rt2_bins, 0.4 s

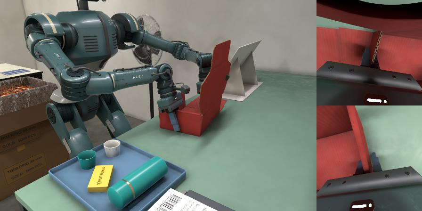R 518 -15 22, 34 -1 -94, 12 -99 5, 17. L 518 246 20, 12 0 -99, 4 -100 1, 2. Base. Camera 934 -671 401, -57 74 -35, 80 60 -3

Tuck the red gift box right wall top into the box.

0 127 133 136 142 129 129 255 128 128 128 128 128 128 255 128 128 128
